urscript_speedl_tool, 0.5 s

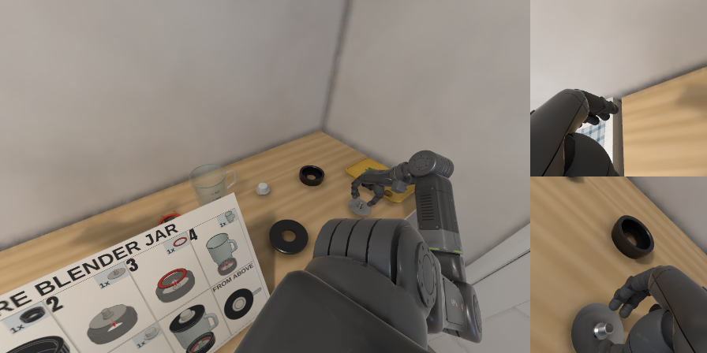R 337 502 466, 0 100 -1, -62 0 79, 34, tips 15 22 124, 24 71 126, 6 71 125, -10 40 66, -21 39 59. L -516 304 173, 0 100 0, 81 0 -59, 96, tips 15 12 123, 21 -106 124, 4 -106 125, -13 -107 122, -28 -104 102. Base. Head -54 41. Camera 555, 0 65 76, 100 0 0

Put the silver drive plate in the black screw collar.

speedl(in_tool([0.000, 0.001, 0.032, 0.00, 0.00, 0.00]), a=5) # right
rq_move(164) # right
set_thumb([0.000, 0.000, 0.000]) # right
set_index([0.000, 0.000, 0.000]) # right
set_middle([0.000, 0.000, 0.000]) # right
set_ring([0.000, 0.000, 0.000]) # right
set_little([0.000, 0.000, 0.000]) # right
speedl(in_tool([0.000, 0.000, 0.000, 0.00, 0.00, 0.00]), a=5) # left
rq_move(0) # left
set_thumb([0.000, 0.000, 0.000]) # left
set_index([0.000, 0.000, 0.000]) # left
set_middle([0.000, 0.000, 0.000]) # left
set_ring([0.000, 0.000, 0.000]) # left
set_little([0.000, 0.000, 0.000]) # left
set_base([0.000, 0.000, 0.000])
set_head([0.00, 0.00])
